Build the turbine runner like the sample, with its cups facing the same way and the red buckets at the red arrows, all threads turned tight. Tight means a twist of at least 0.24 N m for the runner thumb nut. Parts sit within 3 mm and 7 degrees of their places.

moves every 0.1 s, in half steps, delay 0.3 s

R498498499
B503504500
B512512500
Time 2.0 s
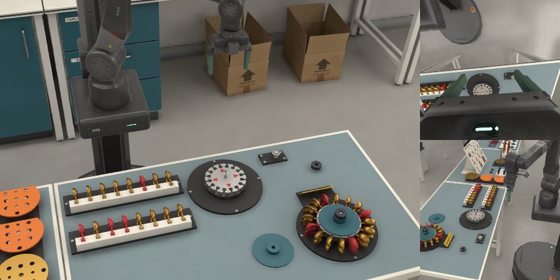C541 R521763645500600500596500528110e440673677

B523524500
B532534499
B537540499
B538541500
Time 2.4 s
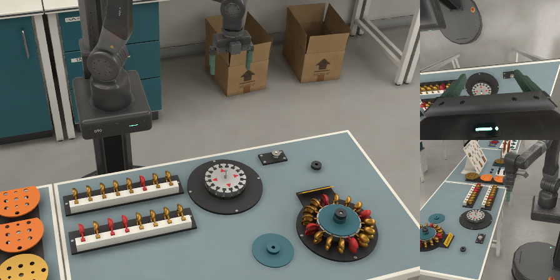C541 R526763642500600500596500528110e446673674

R497500501 B534537500
B527529499
B517518499
hold
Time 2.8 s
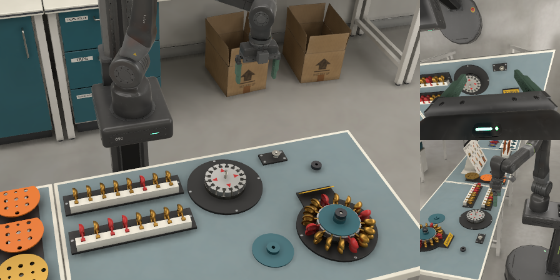C541 R546763632500600500596500528110e462673666

hold
hold
hold
hold
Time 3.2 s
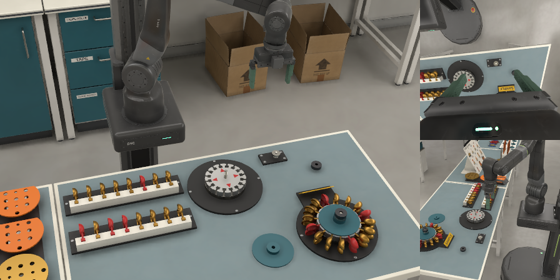C541 R553763628500600500596500528110e472673661

hold
hold
R486498491500500500460
R471498482500500500460
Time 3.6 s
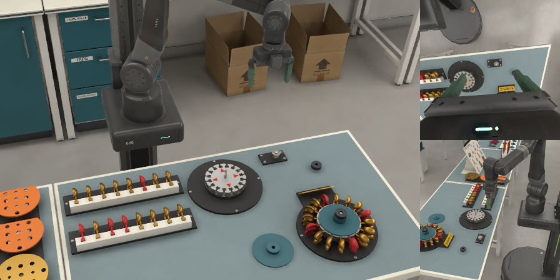C541 R553763628500600500596500528110e472673661

R444498460500500500460
R417500441500500500460
R401500429500500500460
R397500427500500500460
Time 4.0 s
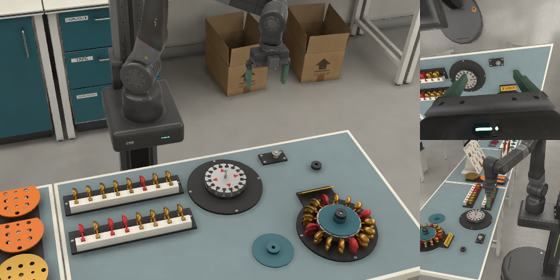C541 R547763624500600500596500528083e468672661

R396500426500498500460
R396498426500498500460
R394498425
R395500423
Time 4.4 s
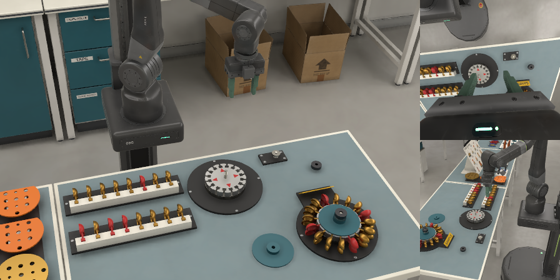C541 R526763609500600501596499528039e457671661

R396500424
R396502424497498501500
R394512425
R397524427
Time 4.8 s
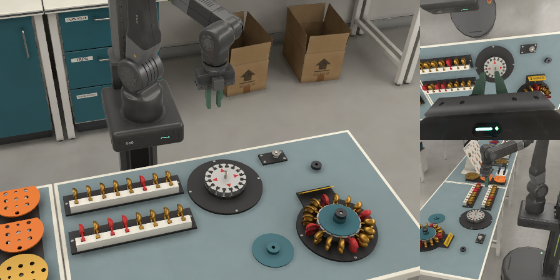C541 R504763593501600501596499529020e452670662

R411540436
R431550450
R459544470
R484530488
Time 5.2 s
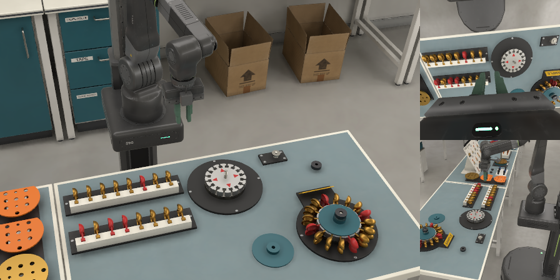C541 R485767580501600500596499530020e452671659

R496514498
hold
hold
hold
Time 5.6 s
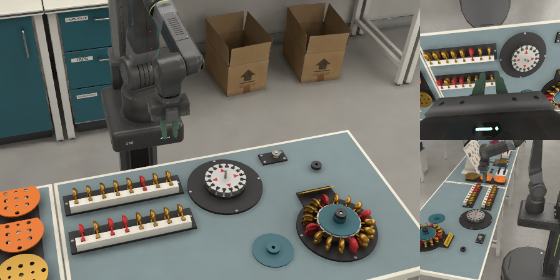C541 R478775574501600500595499530020e455671652

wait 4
R496508518
R491520533
R489546537
R492570531
R496586518
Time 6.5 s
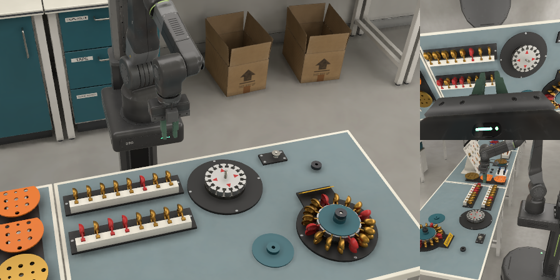C541 R477777577500600500596500530020e454671654

R497590505
R500592500
R500592500
R499592502
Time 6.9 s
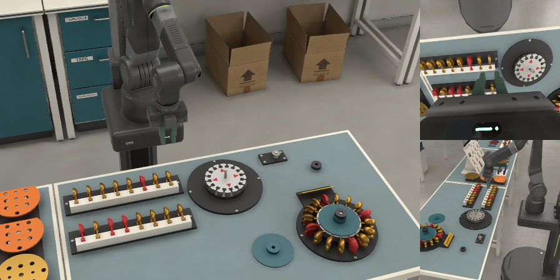C541 R476792582500600500596500530020e458672647

R499590502
R499586502500500500500
R499578502
R499554502
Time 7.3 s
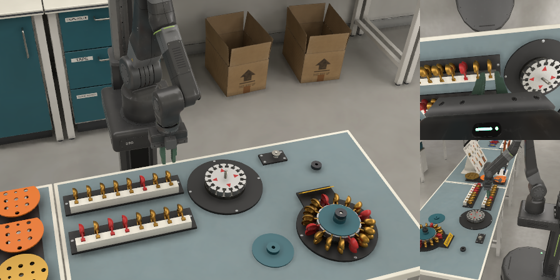C541 R476812582500600500596500530020e467678631

R499528502
R499510502
hold
hold
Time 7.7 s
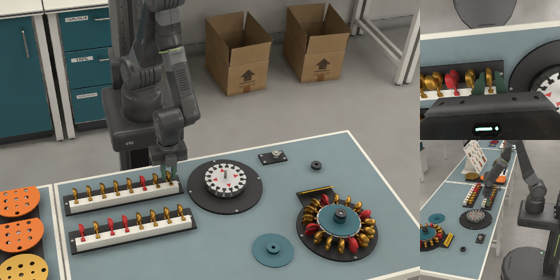C541 R476826582500600501596500530020e473684620

hold
hold
hold
R497498501
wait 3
